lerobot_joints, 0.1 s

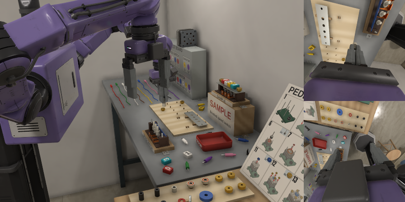R joints 155 54 53 110 87 121 -126, 410 -246 313, 1 0 -100, -76 -65 0, 94. L joints 132 46 50 116 87 87 -41, 446 187 125, 0 1 -100, -95 -30 0, 7. Torso joints 697. Base. Camera 441 -968 545, -3 94 -35, 100 1 -6
{"right_j1.pos": 155.4, "right_j2.pos": 54.2, "right_j3.pos": 53.2, "right_j4.pos": 109.9, "right_j5.pos": 86.5, "right_j6.pos": 121.1, "right_j7.pos": -125.6, "right_grip.pos": 100, "left_j1.pos": 131.8, "left_j2.pos": 46.0, "left_j3.pos": 50.2, "left_j4.pos": 116.0, "left_j5.pos": 87.2, "left_j6.pos": 86.5, "left_j7.pos": -41.2, "left_grip.pos": 7, "t1.pos": 697.1, "forward.pos": 0.0, "left.pos": 0.0, "turn_left.pos": 0.0}

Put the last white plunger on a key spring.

{"right_j1.pos": 155.4, "right_j2.pos": 54.2, "right_j3.pos": 53.2, "right_j4.pos": 109.8, "right_j5.pos": 86.5, "right_j6.pos": 121.1, "right_j7.pos": -125.7, "right_grip.pos": 100, "left_j1.pos": 127.7, "left_j2.pos": 36.9, "left_j3.pos": 56.3, "left_j4.pos": 114.7, "left_j5.pos": 90.0, "left_j6.pos": 83.9, "left_j7.pos": -32.0, "left_grip.pos": 0, "t1.pos": 697.1, "forward.pos": -0.1, "left.pos": 0.0, "turn_left.pos": 0.0}
